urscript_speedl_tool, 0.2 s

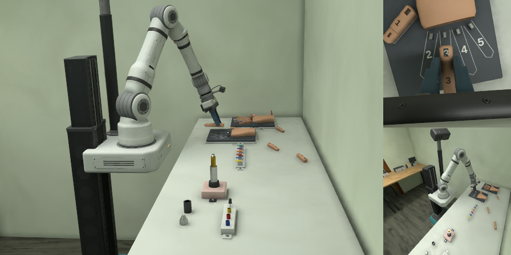R 106 501 2041, 35 93 -9, -27 1 -96, 17. Base. Camera 581, -1 25 97, 100 4 0

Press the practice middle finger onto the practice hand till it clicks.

speedl(in_tool([0.013, -0.003, 0.018, -0.04, 0.00, -0.01]), a=5)
rq_move(254)
set_base([0.000, 0.000, 0.00])
